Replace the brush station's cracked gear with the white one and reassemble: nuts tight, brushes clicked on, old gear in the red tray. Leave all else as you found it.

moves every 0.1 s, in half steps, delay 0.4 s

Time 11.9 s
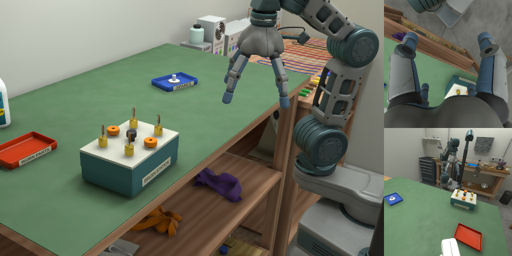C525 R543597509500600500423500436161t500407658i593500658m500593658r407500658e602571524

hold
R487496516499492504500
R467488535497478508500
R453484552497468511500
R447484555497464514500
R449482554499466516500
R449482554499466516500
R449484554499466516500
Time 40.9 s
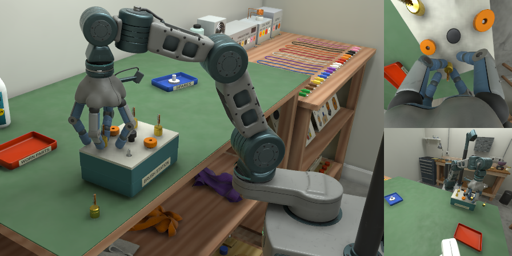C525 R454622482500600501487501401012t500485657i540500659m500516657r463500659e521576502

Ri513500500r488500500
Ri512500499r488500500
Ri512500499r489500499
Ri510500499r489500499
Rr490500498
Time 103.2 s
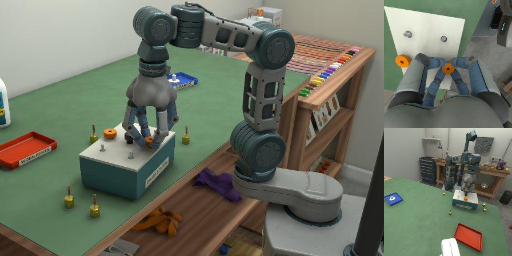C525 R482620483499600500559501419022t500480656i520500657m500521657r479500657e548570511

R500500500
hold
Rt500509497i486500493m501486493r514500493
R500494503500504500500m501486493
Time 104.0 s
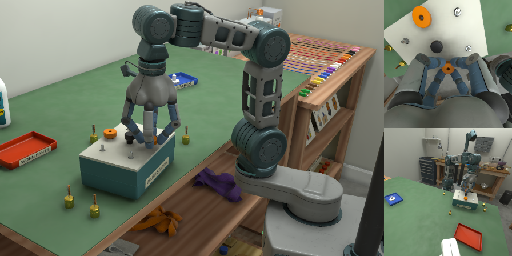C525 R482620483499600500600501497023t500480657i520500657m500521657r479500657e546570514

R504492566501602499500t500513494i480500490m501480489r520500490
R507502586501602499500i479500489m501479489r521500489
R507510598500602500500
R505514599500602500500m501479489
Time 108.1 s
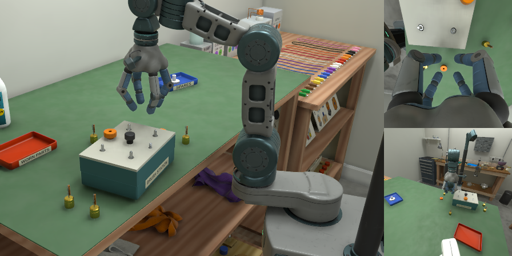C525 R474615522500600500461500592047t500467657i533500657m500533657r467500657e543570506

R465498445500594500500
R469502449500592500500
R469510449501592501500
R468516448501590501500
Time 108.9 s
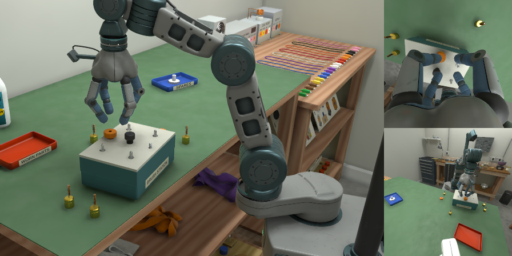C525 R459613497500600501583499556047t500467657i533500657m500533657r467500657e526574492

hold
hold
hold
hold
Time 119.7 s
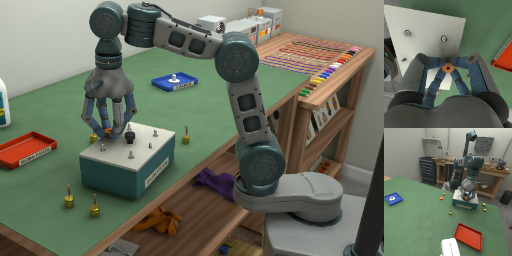C525 R457621493499600500440499580022t500480657i521500657m500521657r480500657e527573495

R499500501500388500500
R499500501500388500500
R499500501500386500500
R497500500501386499500
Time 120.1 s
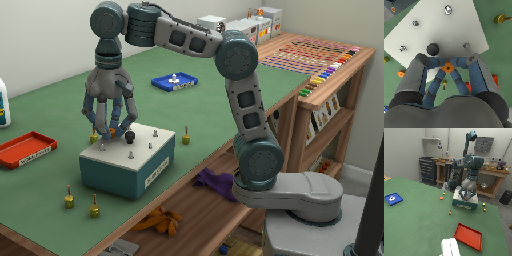C525 R457621494499600500400499509022t500480657i521500657m500521657r480500657e527573499

R497500500501388499500
R500500500500388500500
R500500500499388501500
R500500500500386500500
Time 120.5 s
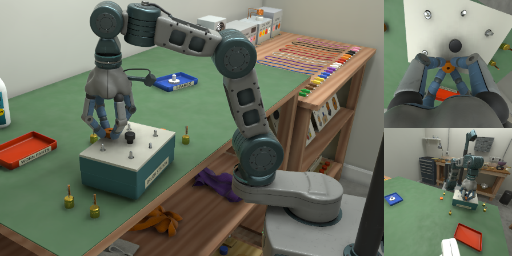C525 R457621494500600500427499432022t500480657i521500657m500521657r480500657e526574503

R500500500500386500500
R500500500500388500500
R500500500500388500500
R500500500500388500500
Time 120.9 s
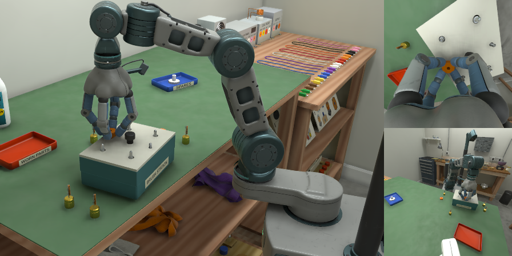C525 R457621494500600500501500400022t500480657i521500657m500521657r480500657e525574506

R500500500500388500500
R500500500500394500500
R500500500500432500500
hold
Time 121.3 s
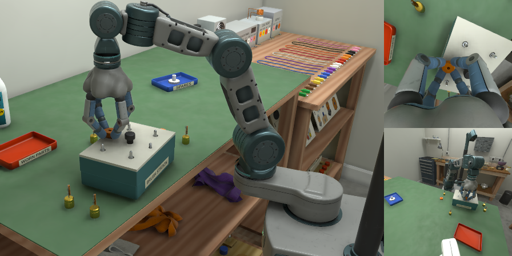C525 R457621493500600500575500434022t500480657i521500657m500521657r480500657e524575508

hold
hold
R500498500t500507497i488500495m500489495r512500495
R500496500500508500500t500499500i501500500m500499500r501500500
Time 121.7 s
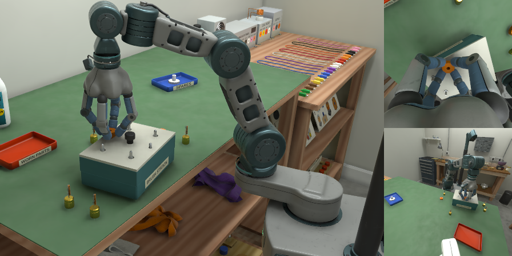C525 R457621493501600500599499489022t500480657i521500657m500521657r480500657e523576510

R499496501500546500500t500498500i502500500m500502500r498500500
R499496501500588500500t500496500i504500500m500504500r496500500
R500496500500608500500m500504499r496500499
R500498500500612500500i503500500
R500498500500614500500t500499500m500501500r497500500
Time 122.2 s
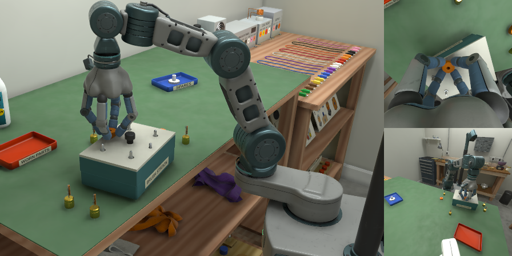C525 R457621493501600500599499483025t500478657i523500658m500522658r479500658e523576510

R500496500500614500500t500499500r498500500
R500496500500612500500t500498500
R500498500501612499500
R500498500501612499500
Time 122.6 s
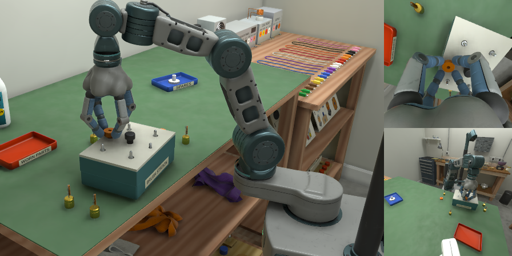C525 R456620493500600499557499418033t500475657i526500658m500526657r475500657e524575508

R500498500500612500500m500501500
R501498501500612500500
R501498501500614500500
R500498500500614500500
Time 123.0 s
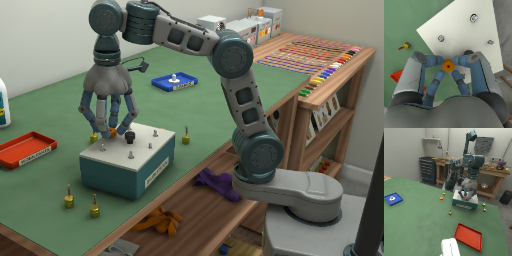C525 R456620493500600500477500403035t500473657i527500658m500527657r473500658e525575505

R500500500500612500500
R501500501500612500500
R501500501500612500500
R500500500500612500500
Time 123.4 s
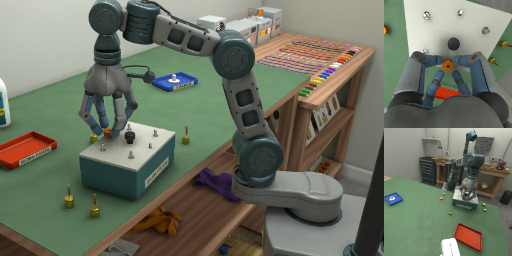C525 R456619494500600500412500452036t500473657i527500658m500527657r473500658e525574502

R500500500500612500500
R500500500500612500500
R501500499500612500500
R501500499500612500500
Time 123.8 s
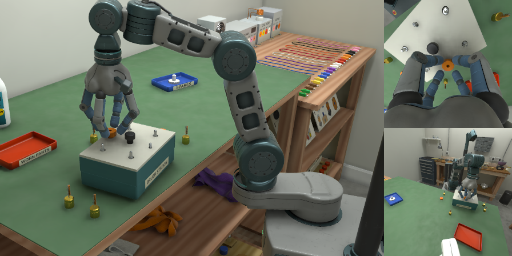C525 R457619494500600500406500533036t500473657i527500658m500527657r473500658e526574498

R500498500500614500500
R500498500500614500500
R500500500500612500500
R500500500500612500500
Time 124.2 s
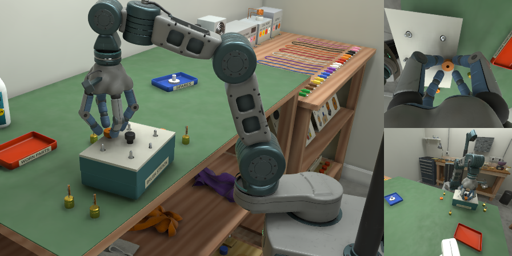C525 R457619493500600500461500592036t500473657i527500658m500527657r473500658e526574495

R500500500500612500500
R499500499501612499500
R499500499501604499500
R500500500501566501500
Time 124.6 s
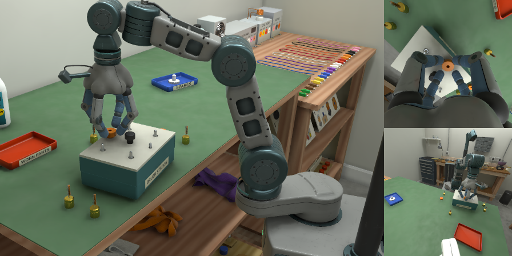C525 R457619493500600500543500590036t500473657i527500658m500527657r473500658e526574491

hold
R500500500500504500500
hold
R500500500
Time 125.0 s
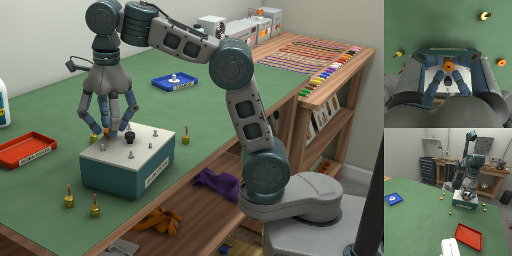C525 R456619493501600500594500535036t500473657i527500658m500527657r473500658e525575489

hold
hold
R500506500t500504500i495500500m500495500r505500500
R500510500
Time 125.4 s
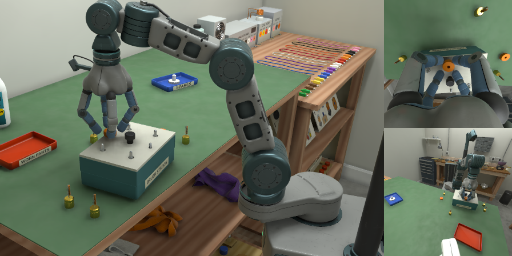C525 R456619493500600500595500530036t500473657i527500658m500527657r473500658e525575488

R500510500t500504500i495500500r505500500
R499506501500492500500t500504500i499500500m500495500r505500500
R500504500500454500500t500504501m500501500r501500500
R500502500500412500500t500499500i497500499m500499499r502500499
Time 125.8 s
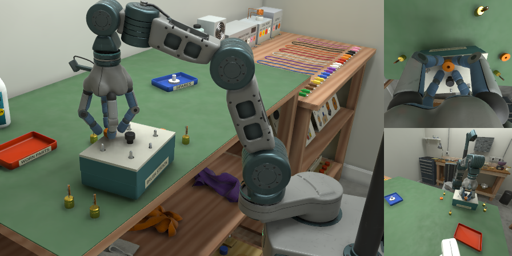C525 R457620493500600500595500530031t500475657i525500658m500525657r475500658e525575488

R501500501500390500500t500504497i488500495m500490495r510500495
R500500503500388500500t500510494i480500491m500481491r518500491
R500500503499388499500t500514493i476500488m500477489r523500488
R500498503499388499500r523500488
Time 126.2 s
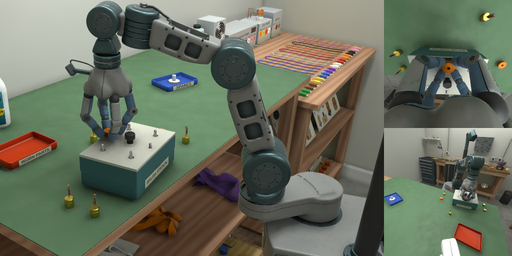C525 R457621493500600500586500552026t500479658i524500658m500524658r478500658e526575488

R500498503500388500500i478500488m500479489
R500498503500388500500t500512494
R499498501499386499500
R499498501499386499500
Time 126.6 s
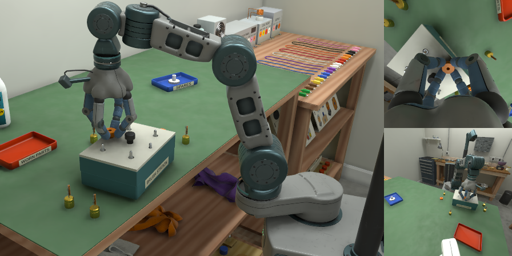C525 R457621493501600500519499598023t500480656i521500657m500521657r479500657e526574492

R499498501500388500500
R499498501500388500500
R499498501499388499500
R499498501499388499500
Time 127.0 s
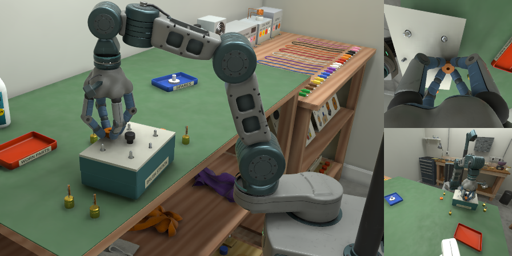C525 R457621493501600501440500580022t500480656i521500657m500521657r479500657e526574495

R499498501499388499500
R497498500500388500500
R497498500500388500500
R497498500500386500500
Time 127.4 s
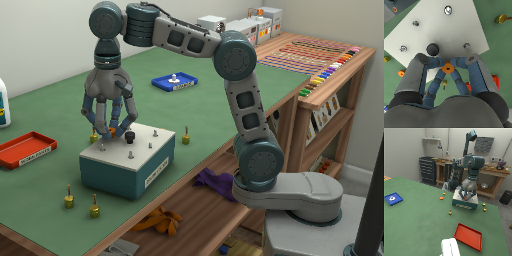C525 R457621494500600501400500509022t500480656i521500657m500521657r480500657e526574499

R499498499500386500500
R500498500500388500500
R500498500500388500500
R499498499500388500500
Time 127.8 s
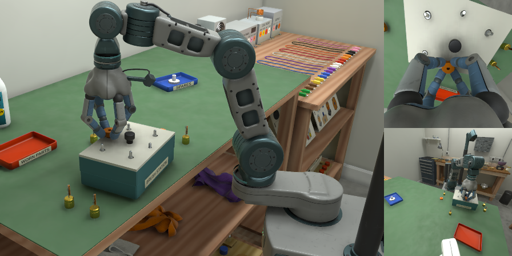C525 R457621494500600501426500432022t500480656i521500657m500521657r480500657e526574502

R499498499500388500500
R500498500500386500500
R501498499500386500500
R501498499500388500500
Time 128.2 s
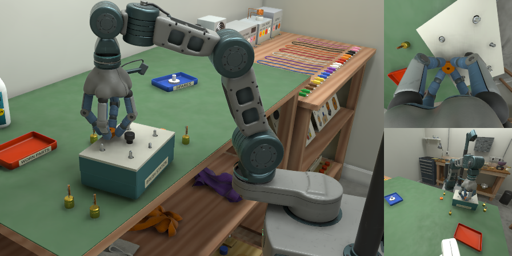C525 R456621494500600500501500400022t500480656i521500657m500521657r480500657e525574505

R501498499500388500500
R501498499500394500500
R501498499500434500500
R501498499500476500500
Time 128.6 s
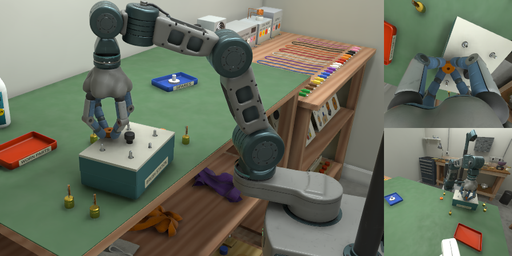C525 R456621493500600500575500434022t500480656i521500657m500521657r480500657e525575508

Rt500509496i480499490m499482491r519499490
Rt500511495i478499488m499480489r522499488
Rt500509496i482499491m499484492r517499491
R500496500t500503499i494500498m500494498r506500498
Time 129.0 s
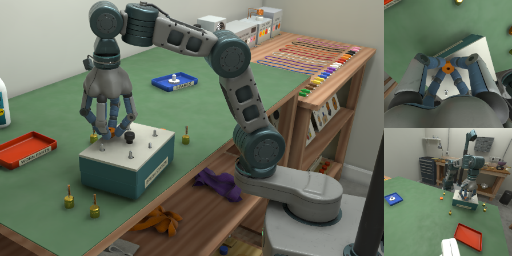C525 R456621493500600500599500489022t500480656i521500657m500521657r480500657e524576509

R500494500500508500500t500499500i501500500m500501500r499500500
R500494500500546500500t500497500i503500500m500503500r497500500
R500494500500588500500t500496499i503500499m500503499r497500499
R500496500500610500500
R500498500500614500500t500499500
R501498501501612501500r499500500
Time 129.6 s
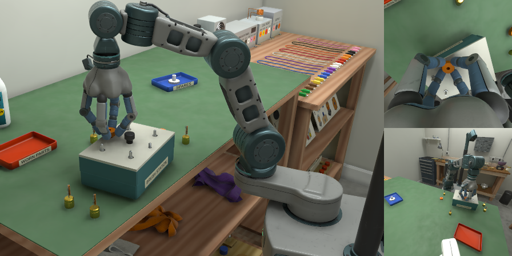C525 R456621493500600500599500487025t500479657i522500658m500522657r478500658e523576509

R501498501501612501500t500500501i502500500m500501501r498500501
R500498500500612500500t500499501
R500498500500614500500t500498501m500501501
R500498500500614500500m500501500r498500500
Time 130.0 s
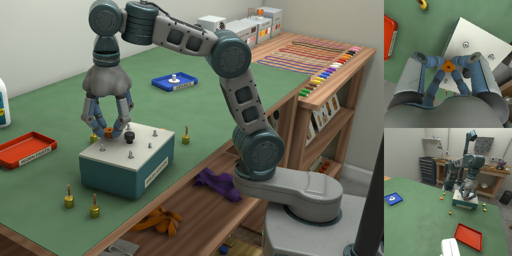C525 R456620493500600500565500424031t500475656i525500657m500525656r476500657e524575507

R501496501500612500500
R500498503500612500500r499500500
R500498500500612500500
R500498500500612500500
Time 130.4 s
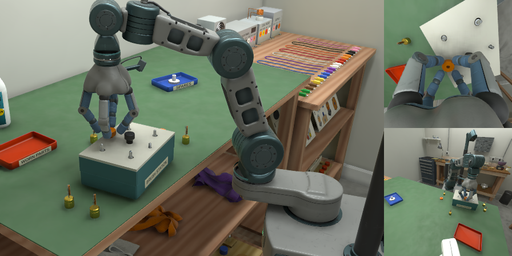C525 R456619493500600500487500401033t500474657i527500657m500526657r474500658e525574504

R500498500500612500500
R501500501500612500500
R501500501500612500500
R501500499500614500500
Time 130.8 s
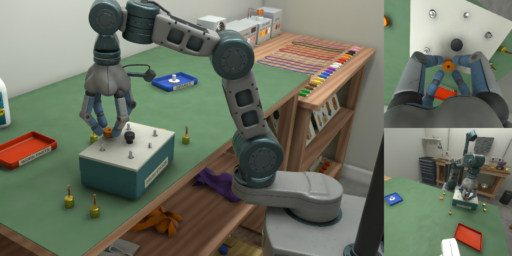C525 R456619494500600500418500443035t500473657i527500657m500527657r473500658e525574501

R500500500500614500500
R500500500501612501500
R500500500501612501500
R501500499500612500500
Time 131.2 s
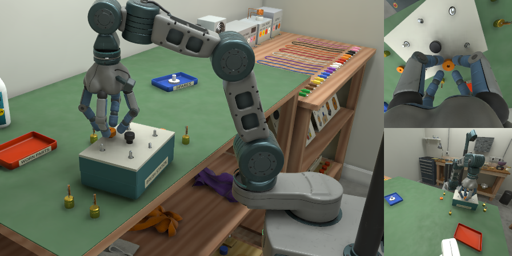C525 R457619494500600500403500523035t500473657i527500657m500527657r473500658e526574498

R501500499500612500500
R500500500500612500500
R500498500501612501500
R500500500501612501500
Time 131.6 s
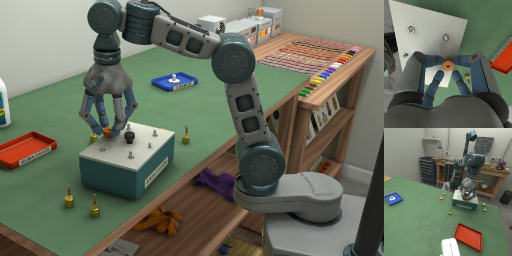C525 R457619494500600500452500588035t500473657i527500657m500527657r473500658e526574494

R500500500500612500500
R500500500500614500500
R499500499500606500500
R500500500500566500500
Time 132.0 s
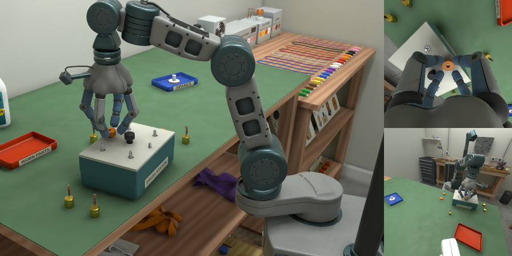C525 R457619493500600500533500594035t500473657i527500657m500527657r473500658e526574491

hold
hold
hold
R500504500t500505500i495500500m500496500r505500500
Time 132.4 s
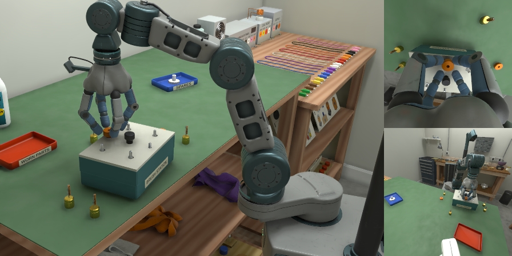C525 R457619493500600500591500540035t500473657i527500657m500527657r473500658e525575488

R500510500
R500510500t500505500m500496500r505500500
R500506500500494500500t500499500i500500501m500496500r505500500
R500504500500454500500t500502499i498500499m500499499r502500499
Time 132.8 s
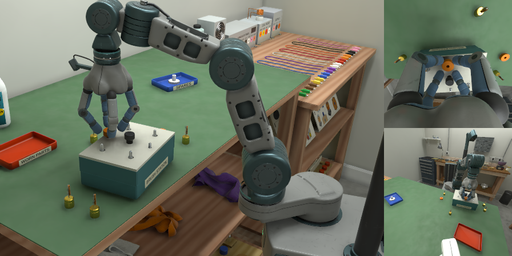C525 R457619493500600500595500531035t500473657i527500657m500527657r473500658e525575488

R501502501500412500500t500507497i489500495m500491496r509500495
R501500501500392500500t500513495i481500491m500483492r517500491
R501498501500388500500t500515493i478500488m500479489r522500488
R501498501499388501500r521500489
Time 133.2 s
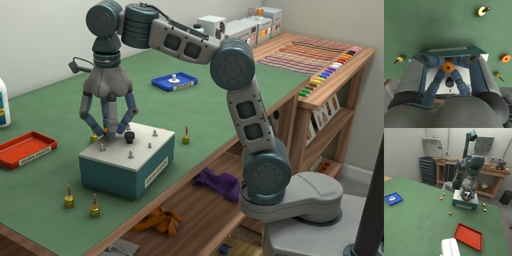C525 R457620493500600500594500533028t500477658i524500658m500523658r477500658e526575488

R501498501499388501500i479500489
R501498501499388501500
R501498501500388500500e499500510
R499498501500386500500
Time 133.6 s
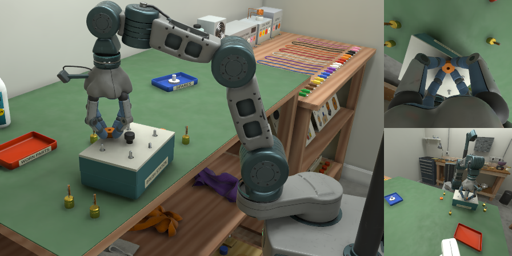C525 R457621493500600500549499587023t500479657i522500657m500521656r480500657e526574490

R499498501500386500500
R499498501500388500500
R500498500500388500500
R500498500499388499500
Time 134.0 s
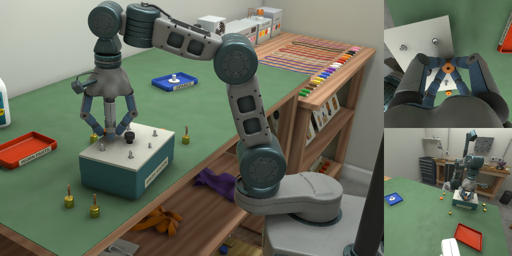C525 R457621493500600500468500595022t500479657i521500657m500521656r480500656e527574493

R500498500499388499500
R500498500499388501500
R500498500499386501500
R500498500500386500500
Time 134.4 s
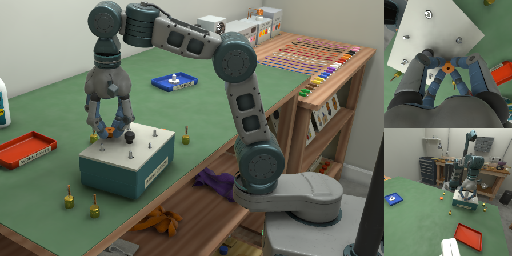C525 R457621494500600500408500540022t500479657i521500657m500521656r480500657e526574497

R500498500500388500500
R500498500500388500500
R500498500500388500500
R500498500500388500500
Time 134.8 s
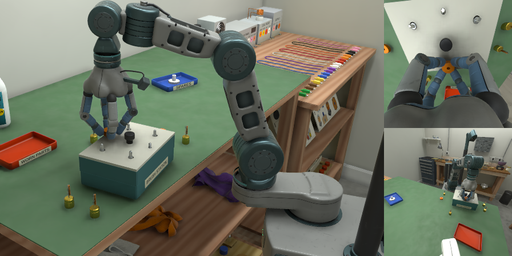C525 R456621494500600499409500459022t500480657i521500657m500521656r480500656e526574500

R500500500499388499500
R500498500499388499500
R500498500499388501500
R501498499499386501500
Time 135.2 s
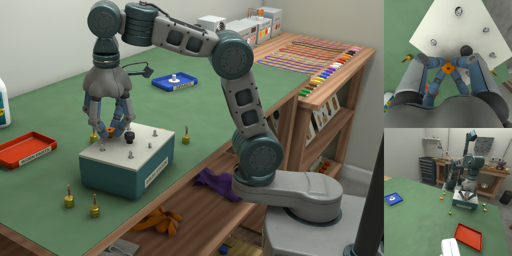C525 R456621494501600500470500405022t500480657i521500657m500521656r480500656e525575503

R501496499500386500500
R500496500500388500500
R500498500499396501500
R501498501499434501500
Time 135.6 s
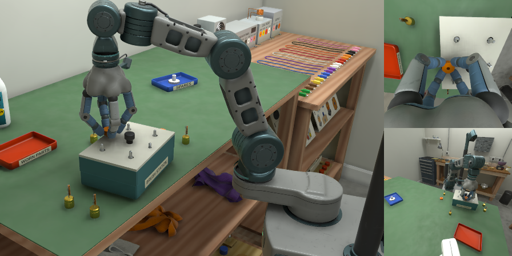C525 R456620493501600500550499414022t500480657i521500657m500521656r480500656e524575506

R501500501500476500500
hold
hold
R500474506500508503500
